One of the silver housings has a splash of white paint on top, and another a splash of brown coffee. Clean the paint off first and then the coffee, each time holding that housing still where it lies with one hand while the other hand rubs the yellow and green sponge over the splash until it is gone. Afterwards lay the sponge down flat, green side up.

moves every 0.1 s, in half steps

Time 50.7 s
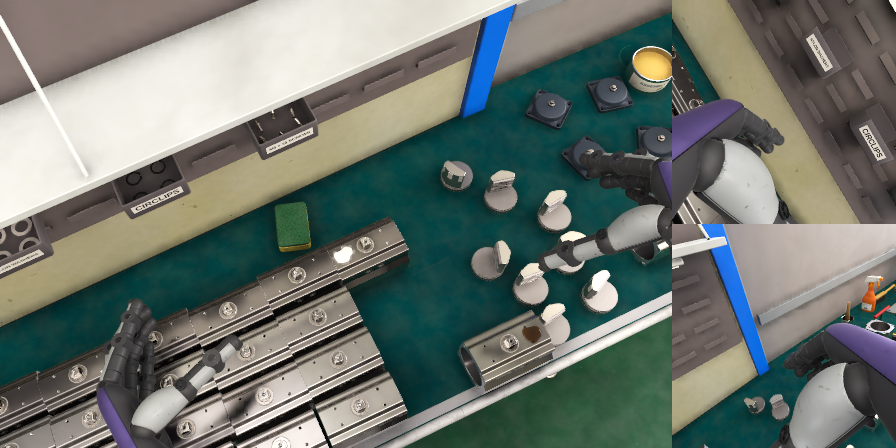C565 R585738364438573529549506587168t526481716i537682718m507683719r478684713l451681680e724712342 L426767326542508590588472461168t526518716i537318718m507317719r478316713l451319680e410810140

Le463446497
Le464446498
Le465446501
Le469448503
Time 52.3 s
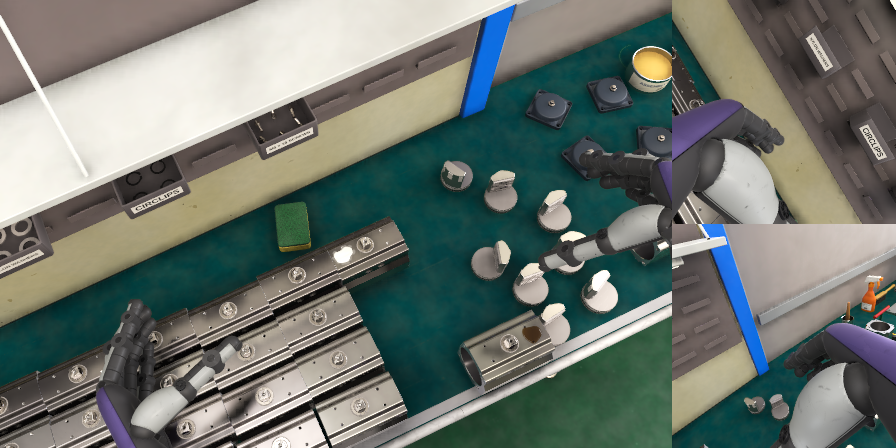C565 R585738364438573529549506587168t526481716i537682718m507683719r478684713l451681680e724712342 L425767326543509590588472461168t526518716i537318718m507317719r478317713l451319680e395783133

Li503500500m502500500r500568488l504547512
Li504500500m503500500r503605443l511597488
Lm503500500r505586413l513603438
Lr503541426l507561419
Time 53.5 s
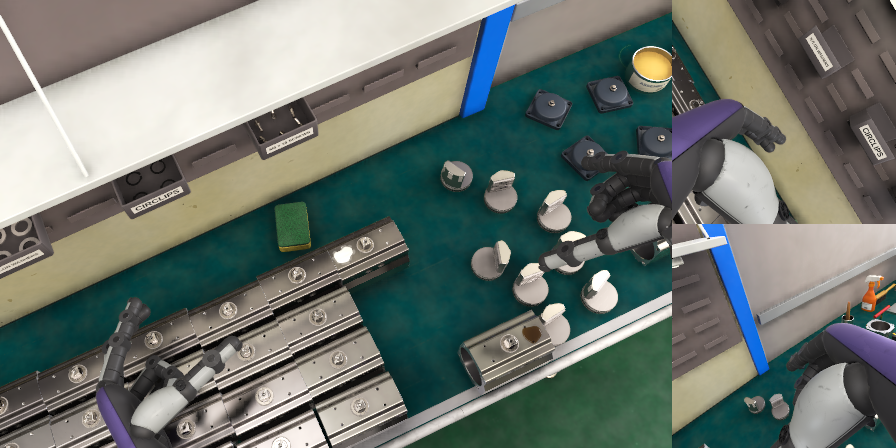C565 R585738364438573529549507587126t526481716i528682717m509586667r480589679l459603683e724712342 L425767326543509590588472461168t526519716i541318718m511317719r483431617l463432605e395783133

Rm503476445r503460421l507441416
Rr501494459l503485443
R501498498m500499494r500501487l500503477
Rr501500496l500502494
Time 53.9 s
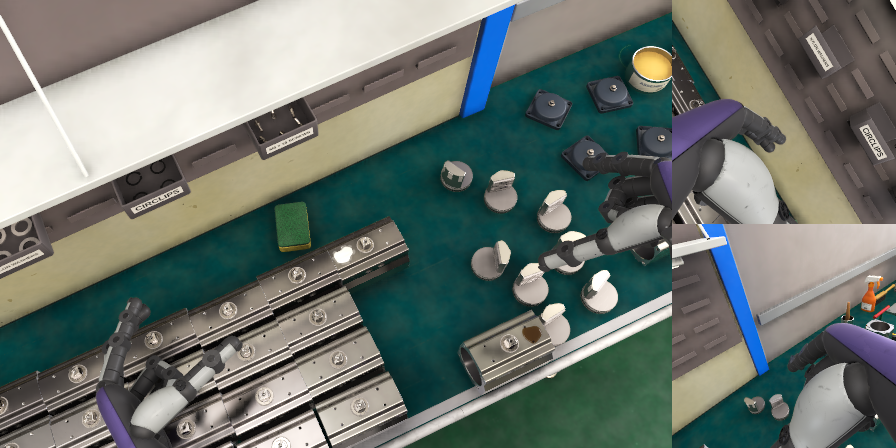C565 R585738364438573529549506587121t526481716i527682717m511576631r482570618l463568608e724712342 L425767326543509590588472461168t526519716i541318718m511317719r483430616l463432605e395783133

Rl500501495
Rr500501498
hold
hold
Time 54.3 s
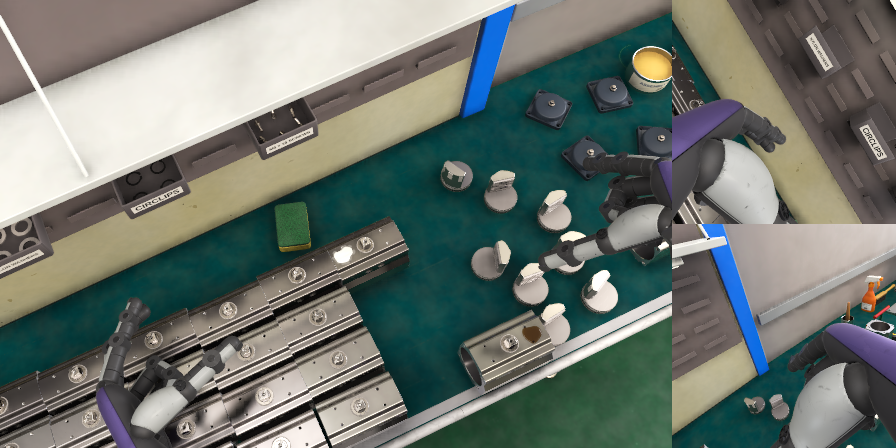C565 R585738364438573529549506587121t526481716i527682717m511576630r483570616l462568604e724712342 L425767326543509590588472461168t526519716i541318718m511317719r483430616l463432605e395783133

R493504501500496500500t500508501i500485502 L506500506496498503500t500492502i500511501m500508500
R482514504502490501500t500512501i500481502 L512502516491496504500t500488502i500515501m500512500
R465532513502482501500t500512501i500484501 L525506537483496506500t500489501i500513500m500512500
R451544518501474503500t500513500i500488500 L534510554476494510500t500489500i501511500m500512500
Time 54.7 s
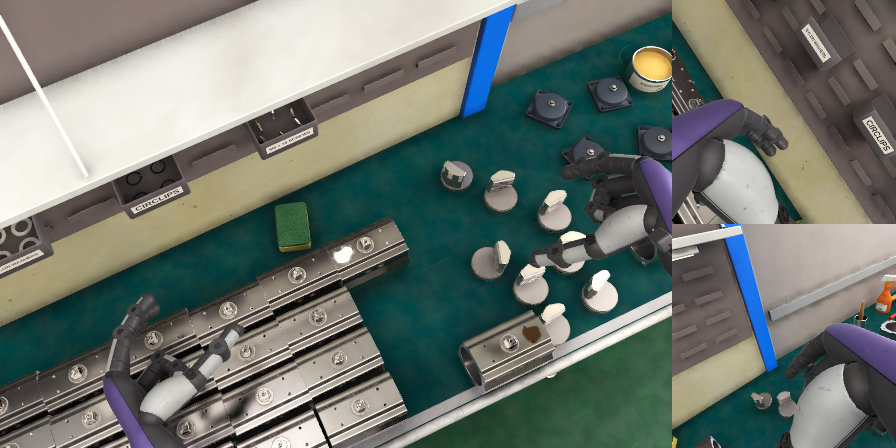C565 R579743366436573524540506591099t526494718i527663719m511576630r483571615l462568604e725715342 L428769331540518590590472466149t527506718i541334719m511329719r483430616l463432605e395784141

R438554525501468503500t500513500i500488500 L543512567471492511500t500491499i500512500m500512500e508510653
R433558526502466505500t500513500i500487500 L547514572468490512500t500489500i500512500m500512500e516500672
R433560526503466506500t500513500i500488500 L550514574467490514500t500489500i500512500m500512500e527492678
R433560525503466506500t500512500i500488500 L552516575466492515500t500488500i500512500m500512500e536484678
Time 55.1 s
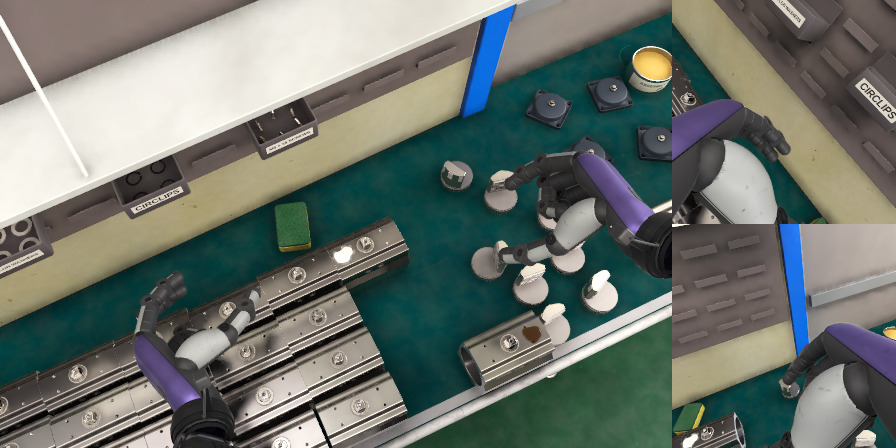C565 R564756370433574507516506599074t527511718i527647719m511576630r483571615l462568604e726724343 L436775346531542585594474479119t527493718i541349719m511345719r483430616l463432605e397783172

R431560525503466506500t500512500i500488500 L549514576467492514500t500489500i500512500m500512500e546476672
R428560526502466508500t500511500i500488500 L549516576465492513500t500490500i500505500m500512500e555466668
R428558526504466509500t500511500i500488500 L548514577467490514500t500490500i500505500m500505500e565458662
R431560525505466507500t500510500i500488500 L549516576466490515500t500497500m500505500e573454656
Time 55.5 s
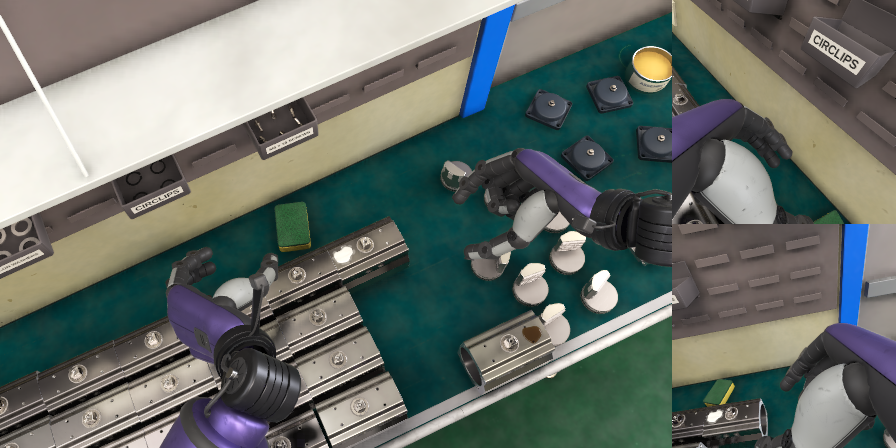C565 R548770375433573488488506599052t527525718i527631719m511576630r483571615l462568604e724731344 L445780362520564574597479491096t527480718i541358719m511357719r483430616l463432605e407776206

R432560528505468507500t500510500i500490500 L549518576467490514500t500497500e583452647
R429560529502470508500t500510500i500495500 L548518577467490514500m500502500e592448639
R433554526502472508500t500510500i500497500 L547518579469490515500t500488499i500505499m500505499r500499496l500500497e603446631
R442548522503478506500t500501500i500496500 L548518577469490515500t500498500i500501500m500502500r500500499l500500499e606430621
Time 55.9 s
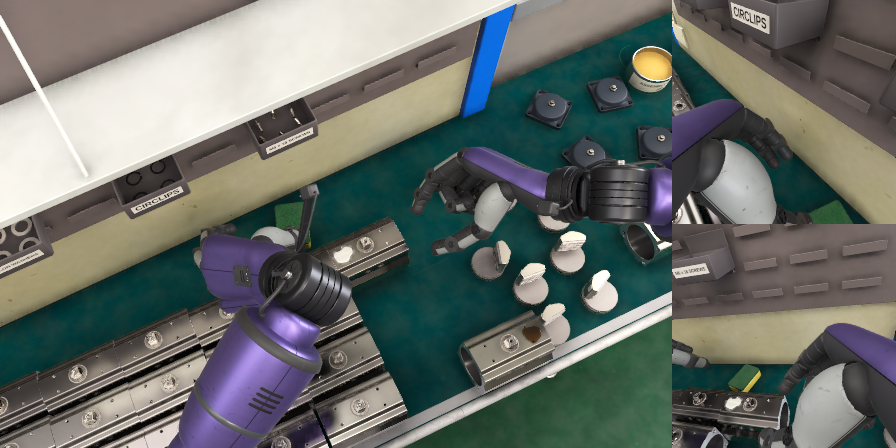C565 R532783379437571470462505593037t526537718i527625720m511576630r483571615l462568604e716737349 L454786378509583555599487502085t527474717i541363719m511361719r483429614l463431603e425764235

R461530517506486506500t501511498i501485497m500500496r500500496l501501497 L547518572472490514500t500490499i500504500m500505499r500499497l500500497e608414611
R477518508504494505500t500503500i499498500m500501500r500499500l501500500 L543516567474492513500t499504500i500497500m500498500r500500502l500500502e610404598
R491506504i499503500r500500501 L538512560479492513500e613414581
R498502499503504502500 L532508553482494511500e615432569
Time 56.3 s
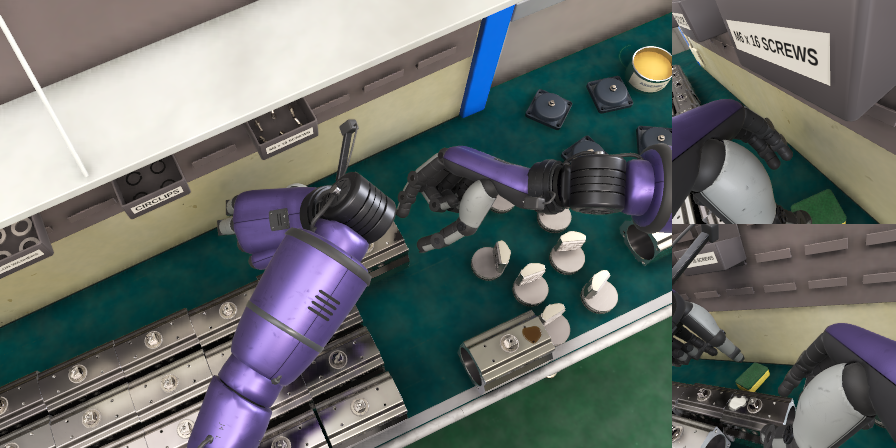C565 R528787381437571467457504590032t526540717i527622719m511576629r483570615l463568604e711739351 L462791391498593536599498511088t526475717i541360719m511361719r483429615l462432604e447743256

Rm500500501 L527510545485496510500e619446562
R499496497 L519508536492496507500e603462546
R499496497 L513502521497498505500l501500500e578484532
L505500507501500503500e544500515
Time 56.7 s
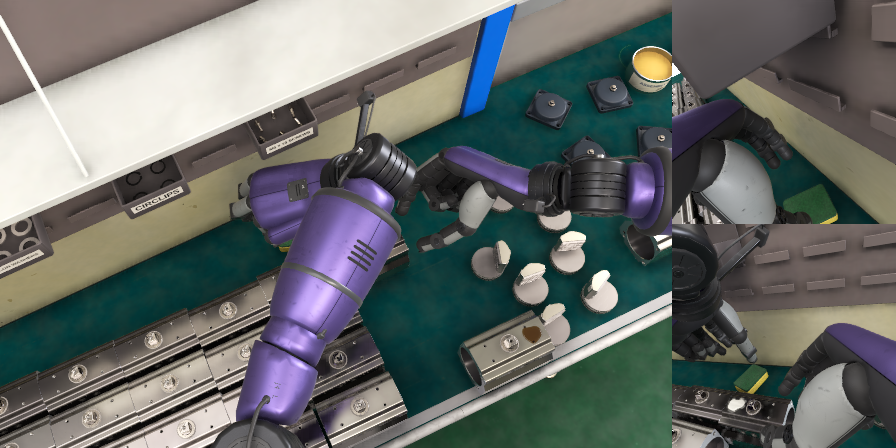C565 R528787382437571468458502591033t526540718i527623719m511576630r483570616l463568604e711739351 L466793397494596526599503513090t526476717i541360719m511360719r483429615l463432604e467732265

hold
hold
hold
hold
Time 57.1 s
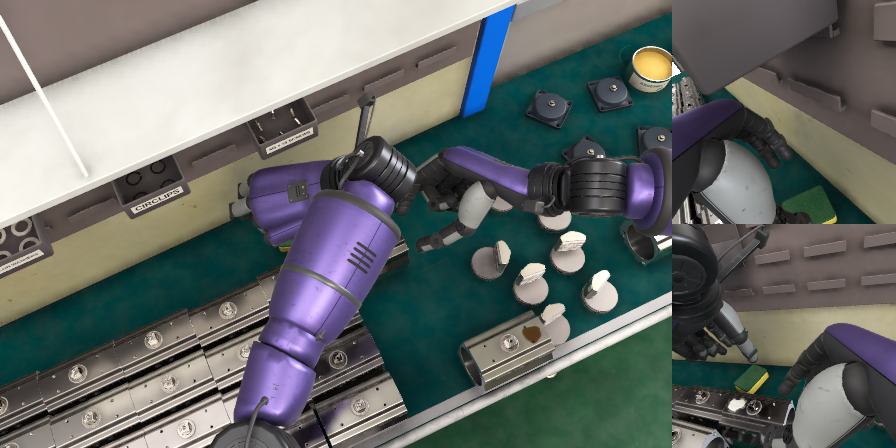C565 R528787381437571469458502591033t526540718i527623719m511576630r483570616l463568604e711739351 L466793398493596528599503513090t526476717i541360719m511360719r483429615l463432604e467732265

hold
R501498494 L502496497
L501496494
R501496494
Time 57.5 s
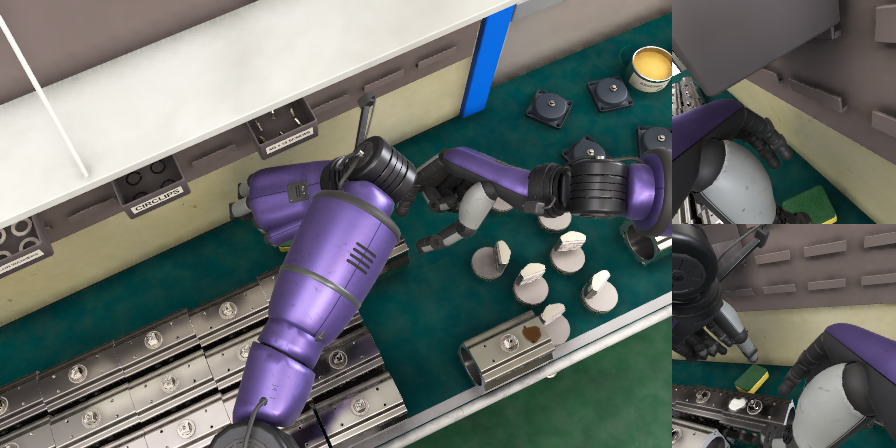C565 R528786381437571469458502591033t526540718i527623719m511576630r483570616l463568604e711739351 L466793397493596528599503513090t526476717i541360719m511360719r483429615l463432604e466732265

hold
hold
hold
L502508501
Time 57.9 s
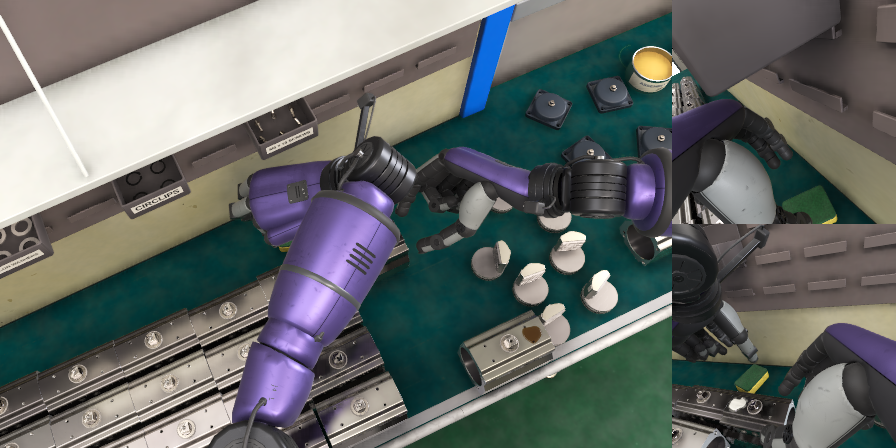C565 R528786381437571469458502591033t526540718i527623719m511576630r483570616l463568604e711739351 L466793397494596528599503513090t526476717i541360719m511360719r483429615l463432604e466732265

L502520505e537508512
L499542513e551512519
L497556521e558524519
L498568520
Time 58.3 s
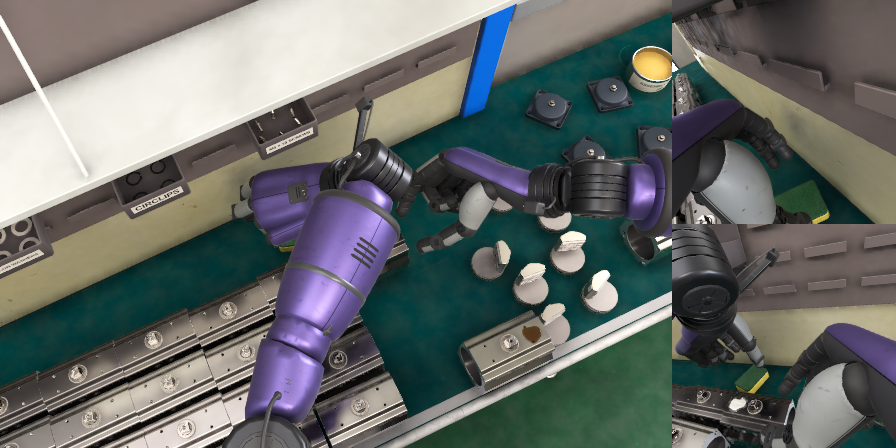C565 R528786381437571469458502591033t526540718i527623719m511576630r483570616l463568604e711739351 L465803401494596527599502513090t526476717i541360719m511360719r483429615l463432604e471733267

L498570515
L501566507503498502500
L501562498
L503550495
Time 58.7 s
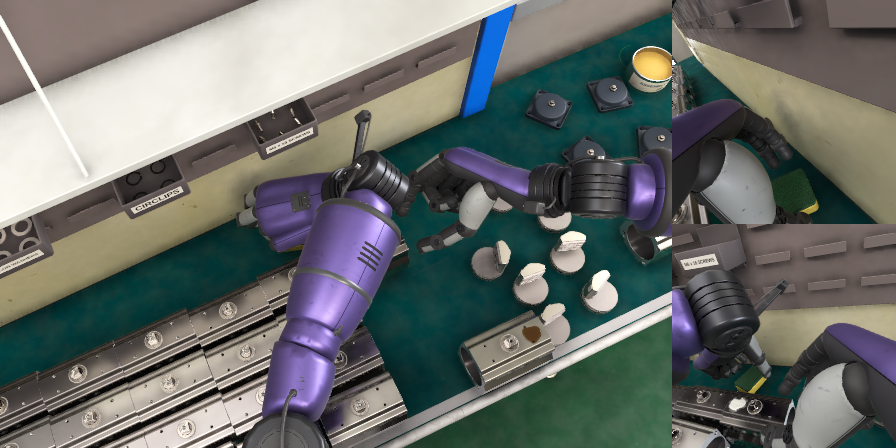C565 R528786381437571469458502591033t526540718i527623719m511576630r483570616l463568604e711739351 L465817404493596527599503514090t526476717i541360719m511360719r483429615l463432604e476741268

L501540494
L500526496
L503518495
L503508495
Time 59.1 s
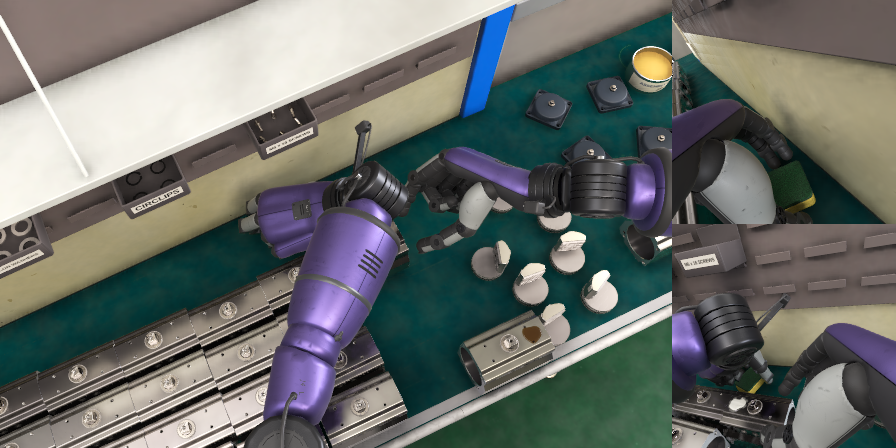C565 R528786381437571469458502591033t526540718i527623719m511576630r483570616l463568604e711739351 L465823404493596528599503514090t526476717i541360719m511360719r483429615l463432604e476746268

L503502495
hold
hold
Lt500491500i500508500m500508500
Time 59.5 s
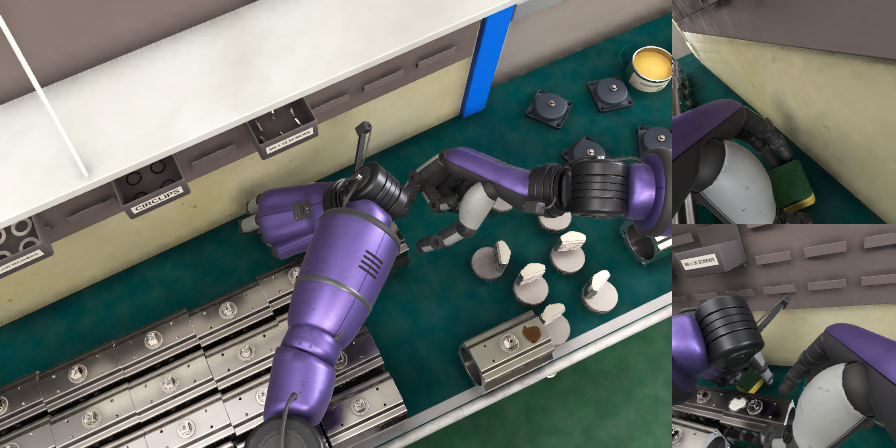C565 R528786381437571469458502591033t526540718i527623719m511576630r483570616l463568604e711739351 L465823404493596528599503514090t526476717i541360719m511360719r483429615l463432604e476746268

Lt500488500i500512500m500511500
Lt500488500i500512500m500511500
Lt500490500i500511500m500511500
Lt500491500i500510500m500511500
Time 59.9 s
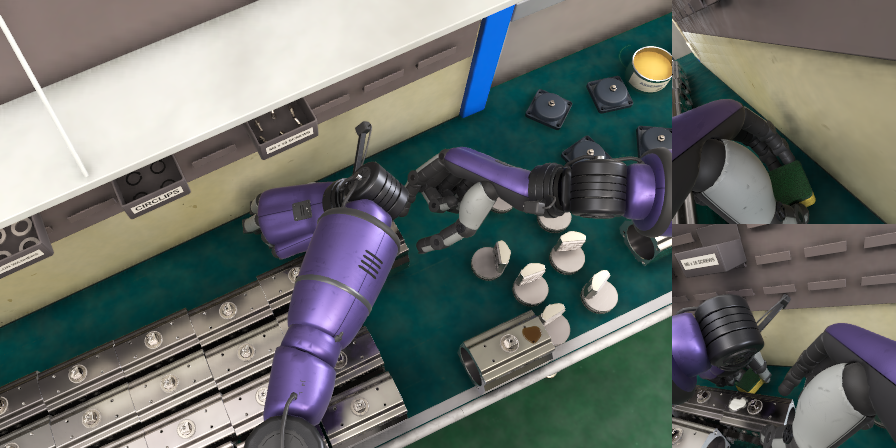C565 R528786381437571469458502591033t526540718i527623719m511576630r483570616l463568604e711739351 L465823404493596528599503514063t526463718i541375719m511374719r483429615l463432604e476746268

Lt500491500i500511500m500511500
Lt500490500i500510500m500510500
Lt500502500i500505500m500501500
Lt500499500i500501500m500502500
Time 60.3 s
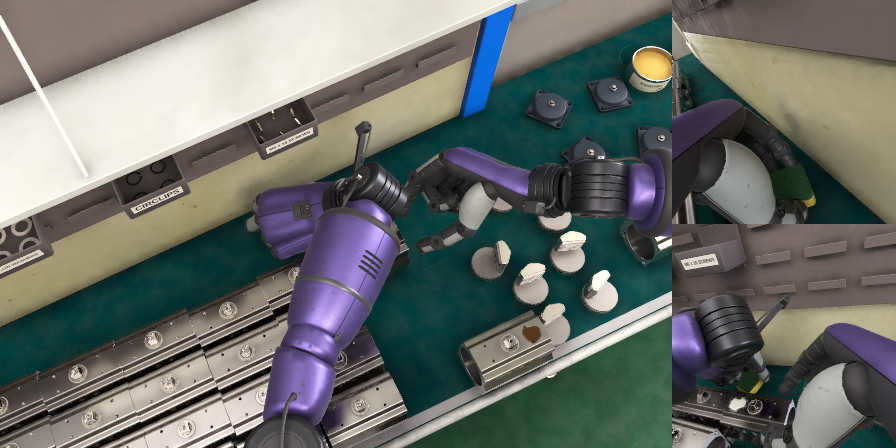C565 R528786381437571469458502591033t526540718i527623719m511576630r483570616l463568604e711739351 L464823404493596528599503514055t526462718i542382720m511379720r483429615l463432604e476746268

Lt501491498i499504499m500505498r499500498l500500498
Lt501482497i499507498m500509497r500500495l501500495
Lt501480496i499510498m500511497r500500495
Lr500500495l501499496
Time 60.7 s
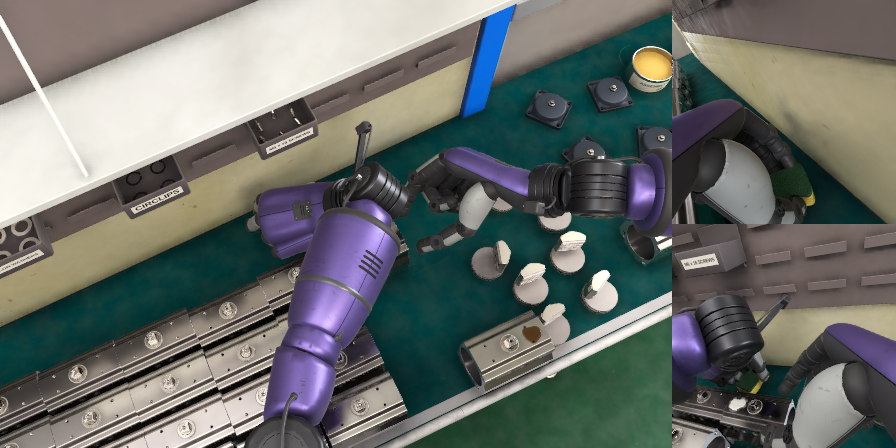C565 R528786381437571469458502591033t526540718i527623719m511576630r483570616l463568604e711739351 L465823404493596528599503514041t527453717i541386719m511384719r483430611l463431600e476746268

Lr500500495l501499496
Lt501488498i499506499m500507498r500499495l501499496
Lt501488498r500499495l501499496
Li499506499r499499495l500499496
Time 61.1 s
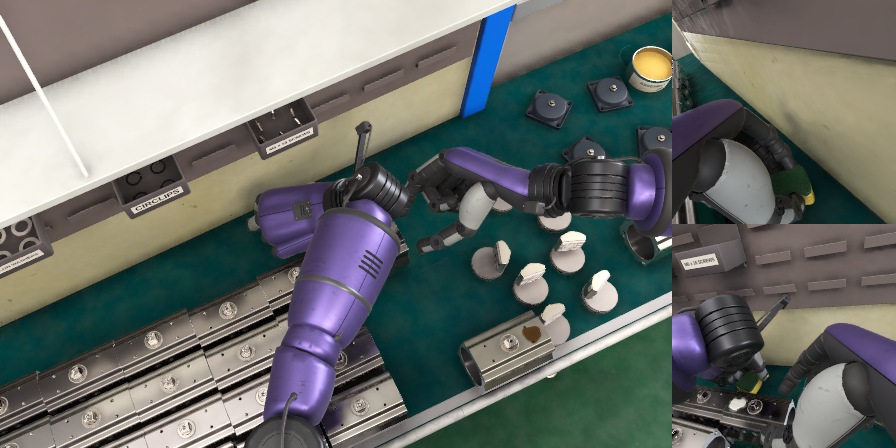C565 R528786381437571469458502591033t526540718i527623719m511576630r483570616l463568604e711739351 L465823404493596528599503514036t527449717i541388719m511386718r483429605l463430595e476746268

Lt500488497m499507498r499499495l500499496
Li500506498r499499495l500499496
Lt500489498i500506499r500498497l500499497
Lt500491498i500505499m500506499r500498498l500498498
